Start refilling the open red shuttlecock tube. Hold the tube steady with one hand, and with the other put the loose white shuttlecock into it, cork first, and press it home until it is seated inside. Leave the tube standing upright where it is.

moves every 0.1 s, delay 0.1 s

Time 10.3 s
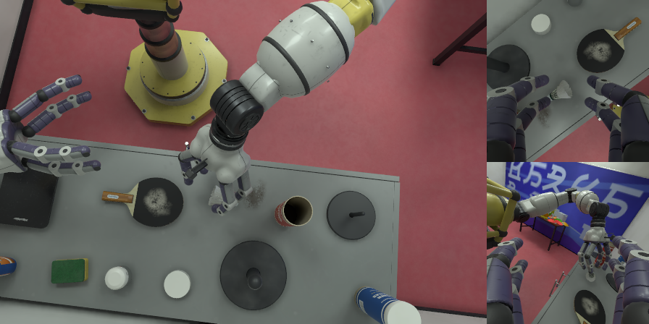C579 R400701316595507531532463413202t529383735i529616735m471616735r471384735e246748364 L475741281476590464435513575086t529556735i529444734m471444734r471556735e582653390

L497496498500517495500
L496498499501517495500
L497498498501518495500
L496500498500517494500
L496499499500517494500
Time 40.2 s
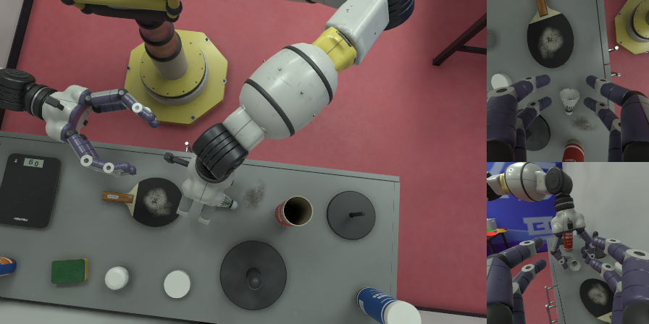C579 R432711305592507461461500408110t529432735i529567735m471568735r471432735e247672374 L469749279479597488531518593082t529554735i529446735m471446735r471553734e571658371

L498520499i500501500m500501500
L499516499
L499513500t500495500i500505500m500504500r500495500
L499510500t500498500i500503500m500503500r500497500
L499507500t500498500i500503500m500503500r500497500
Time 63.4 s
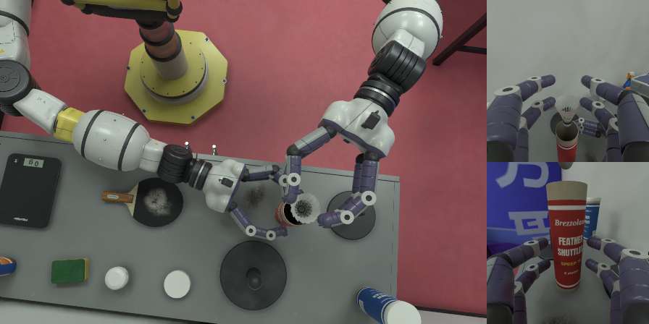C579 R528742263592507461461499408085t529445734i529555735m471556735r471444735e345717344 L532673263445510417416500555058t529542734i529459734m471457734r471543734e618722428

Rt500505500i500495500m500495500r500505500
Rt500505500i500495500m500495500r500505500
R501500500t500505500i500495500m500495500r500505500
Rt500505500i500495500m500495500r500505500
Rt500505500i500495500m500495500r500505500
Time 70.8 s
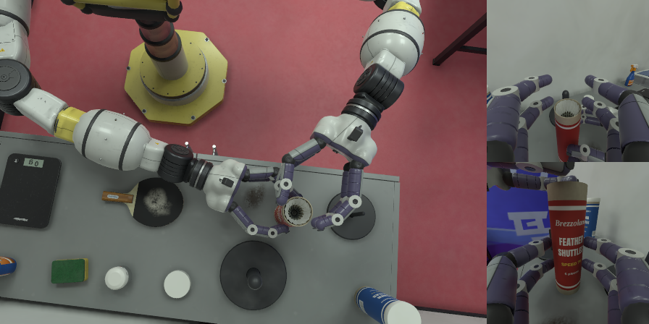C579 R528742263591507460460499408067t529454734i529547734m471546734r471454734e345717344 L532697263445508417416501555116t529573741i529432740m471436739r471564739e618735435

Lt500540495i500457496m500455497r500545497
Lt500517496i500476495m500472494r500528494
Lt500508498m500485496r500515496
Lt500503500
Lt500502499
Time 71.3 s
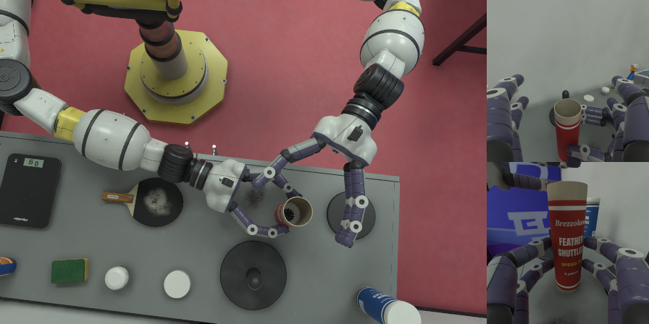C579 R528742263591507460460499408067t529454734i529547734m471546734r471454734e345717344 L532697263445508417416501555202t529616735i529384735m471385735r471616735e618735435

Lt500503499
Lt500501499m500499500
L500499500501499501500
L499496500503498502500
L498493499507497503500
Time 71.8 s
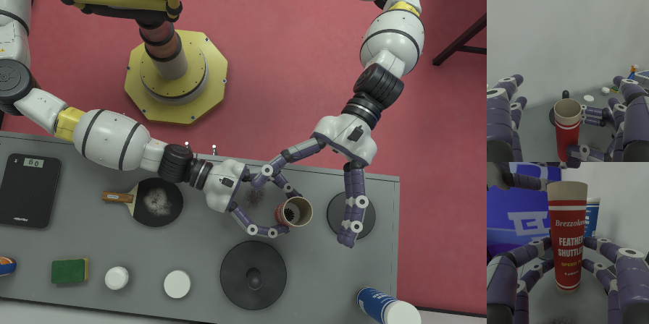C579 R528742263591507460460499408067t529454734i529547734m471546734r471454734e345717344 L532696263446508416416498554202t529617734i529384735m471383734r471616735e618735434

L497490499510496504500
L496487499513494505500
L495485498514493506500
L494484497515492506500
L494484497516492505500
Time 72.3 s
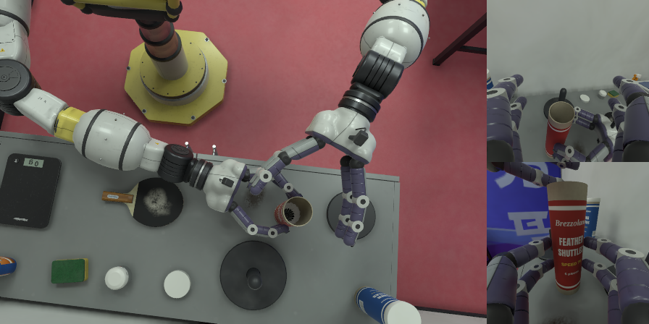C579 R528742263591507460460499408067t529454734i529547734m471546734r471454734e345717344 L530690262453523414412477542202t529617734i529384735m471383735r471616735e618722429

L493485496516492505500
L492485495516492506500
L490486494516492506500
L490486494516492506500
L489488493516492505500e486455478
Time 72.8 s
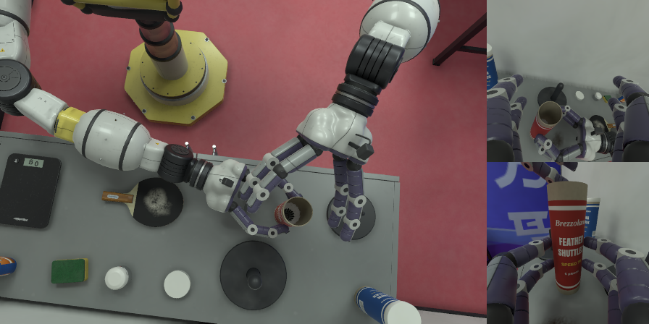C579 R528742263592507460460499408067t529454734i529547734m471546734r471454734e345717344 L526684260461542418412457519202t529617734i529384735m471383735r471616735e614700419

L489489493516492505500
L489491493515493505500
L488489493515493506500
L488490492516492506500
L488492491516492505500
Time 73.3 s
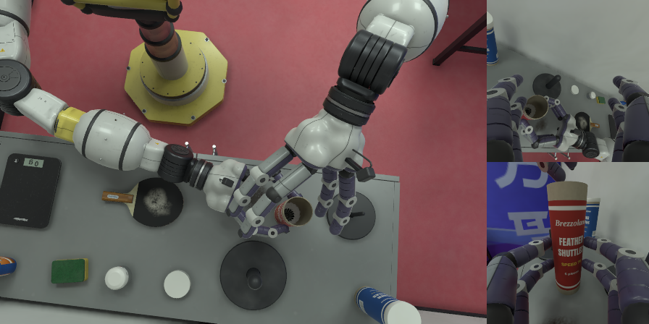C579 R528742263591507460460499408067t529454734i529547734m471546734r471454734e345717344 L521679257465561428417445493202t529617734i529384735m471383735r471616735e605678408

L487493491516492506500
L487495491515492506500
L488497491515492506500
L487498491515493505500e473475475
L487501491515493505500
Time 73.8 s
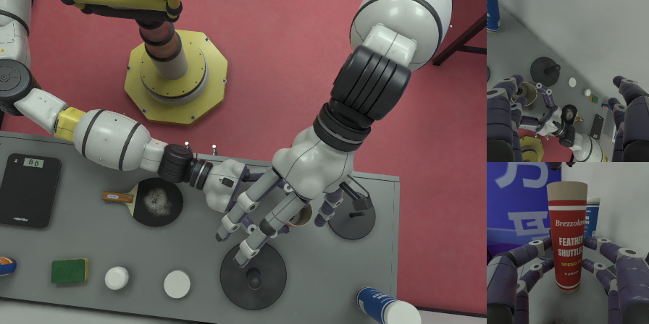C579 R528742263592507460460499408067t529454734i529547734m471546734r471454734e345717344 L514677253466576444427441465202t529617734i529384735m471383735r471616735e591661396

L487505490515492506500
L488510490515492506500
L489515491513494505500
L491521493510495504500
L494525495506497503500
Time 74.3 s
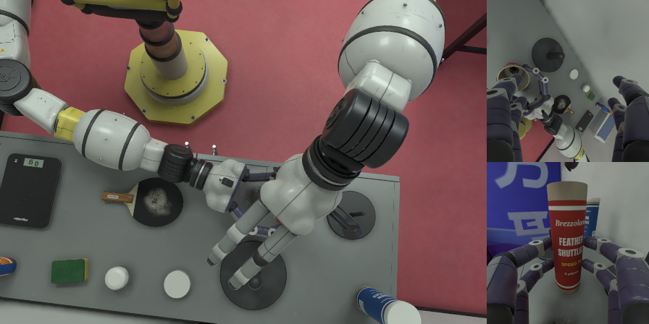C579 R528742263591507460460499408067t529454734i529547734m471546734r471454734e345717344 L508684249464584461439447442202t529617734i529384735m471383735r471616735e579655385

L497528498503498501500
L499531499e510513500
L499535500
L500538500
L500540500
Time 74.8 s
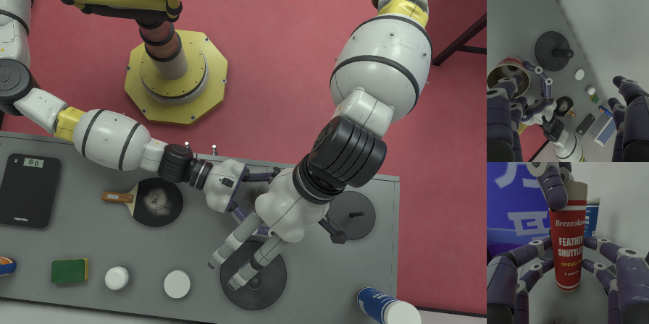C579 R528742263591507460460499408067t529454734i529547734m471546734r471454734e345717344 L507701249464585462440448439202t529617734i529384735m471383735r471616735e583661384

L500539499
L499537498e509517499
L497535497
L496531496
L496528495
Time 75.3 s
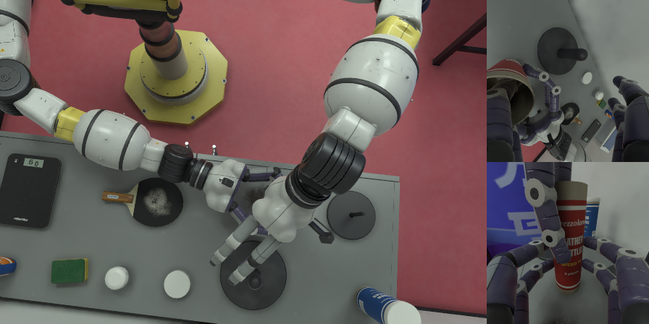C579 R528742263591507460460499408067t529454734i529547734m471546734r471454734e345716344 L506720247464585462440448439202t529617734i529384735m471383735r471616735e587668384

L496524496
L497521497
L499515499
L499512499
L499509499
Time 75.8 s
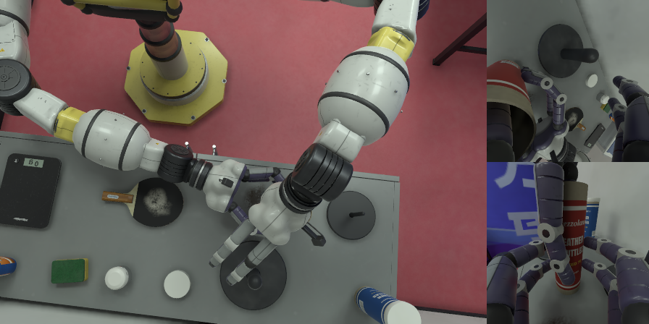C579 R528742263591507460460499408067t529454734i529547734m471546734r471454734e345717344 L505729246465586463440449439202t529617734i529382734m471383735r471616735e587669382

L499510499
Li500505502
Li500507503
R501500501 Li500508503
Li500509504
Li500510504
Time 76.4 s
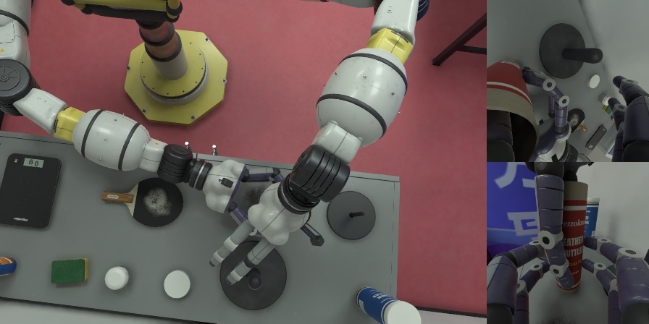C579 R528742263591507460460499408067t529454734i529547734m471547734r471454734e345717344 L505731246465586463440449438202t529617734i529379733m471383735r471616735e587669382

L500497499i500511504
L500493500499501502500i500511504
L501484501i500511504e504503503
L503476503i500511504
L504468504i500508503
L505462504499500502500i500505502
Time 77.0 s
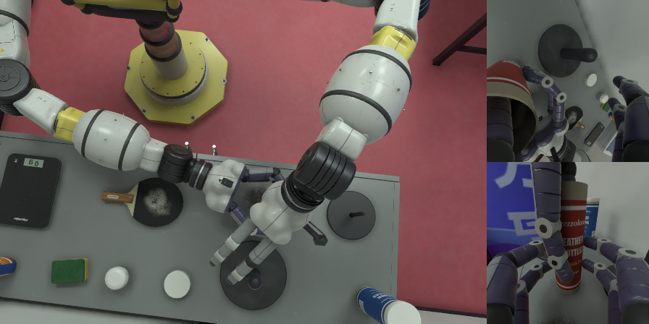C579 R528742263591507460460499408067t529454734i529547734m471547734r471455734e345717344 L506724247464585463440448439202t529617734i529387736m471383735r471616735e588668384

L504458503i500503501
L503456503i500500501e493488501
L501452502500501500500i500495498e490486498
Ri500493499m500493499r500506499 L502450501i500494498
Rt500502500i500497500m500497500r500503500 L501451504i500495498
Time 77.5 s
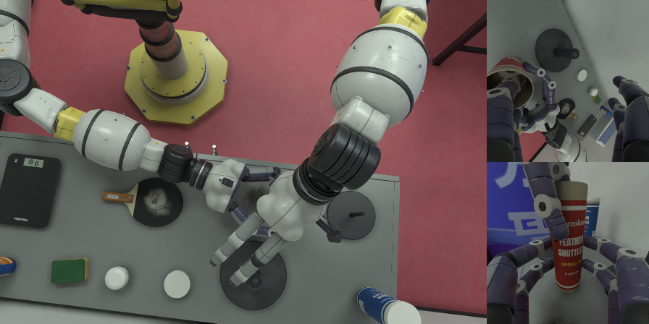C579 R528742263591507460460499408067t529454734i529547734m471546734r471454734e345717344 L507701249462584462441446440202t529617734i529387736m471383735r471616735e584662385

Rt500499500i500501500m500501500r500499500 L499453509
Rt500497500i500503500m500503500r500497500 L499460518
Rt500495500i500505500m500505500r500495500 L498467527i500499499e503491515
R498499501t500485500i500514500m500514500r500485500 L499475534e510497519
R495498502t500476500i500524500m500524500r500476500 L498482536e512499520
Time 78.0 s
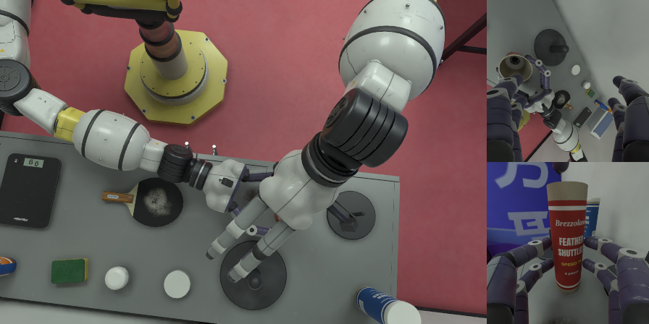C579 R528742263592507460460499408076t529450735i529551735m471551735r471450735e344717344 L507680257462584462441446440202t529617734i529384735m471383735r471616735e583655391

R490495504i500519500m500520500 L498488529e510500516
R484493507 L498492521e506500510
R478488509 L499496510
R473484511
R469478513 L500500500
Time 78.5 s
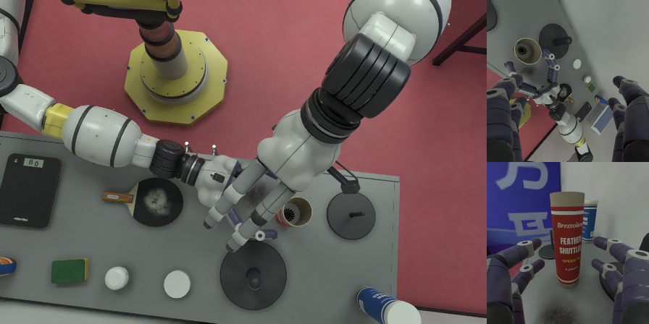C579 R521739266591507459459499409119t529427735i529572735m471572735r471428735e338708344 L506676269462584461441446440202t529617734i529383734m471383735r471616735e587655396

R466474515
R466472515
R470473514
R478480510
R486486507
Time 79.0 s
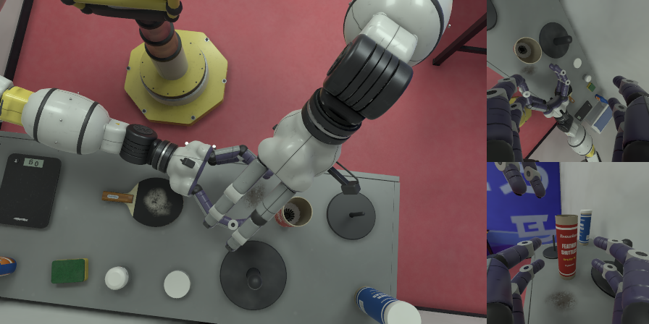C579 R503725274591507459459499409120t529427735i529572735m471573735r471427735e319685347 L506676269462584462441446440202t529617734i529383734m471383735r471616735e587655396

R494493504
hold
R500500500
hold
hold
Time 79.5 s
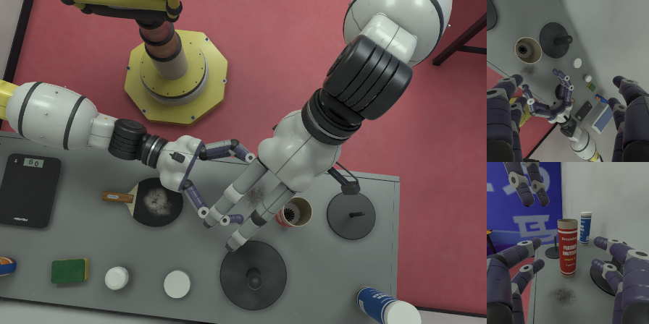C579 R500723275591507460460499408120t529427735i529572735m471573735r471427735e317684347 L506676269462584462441446440202t529617734i529383734m471383735r471616735e587655396

hold
hold
hold
hold
hold
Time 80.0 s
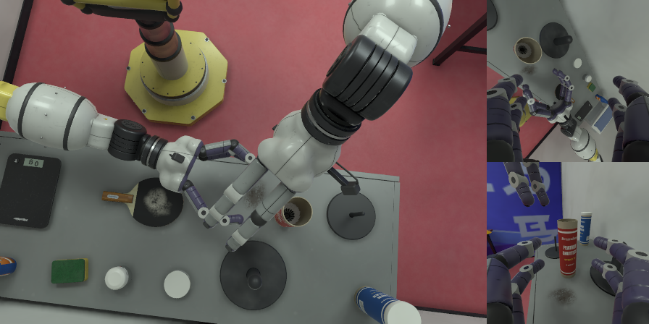C579 R500723275591507460460499408120t529427735i529572735m471573735r471427735e316684347 L506676269462584462441446440202t529617734i529383734m471383735r471616735e587655396

hold
hold
hold
hold
hold
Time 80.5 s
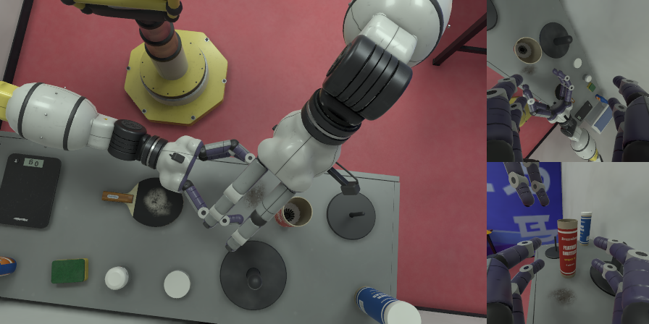C579 R500723275591507460460499408120t529427735i529572735m471573735r471427735e316684347 L506676269462584462441446440202t529617734i529383734m471383735r471616735e587655396

done
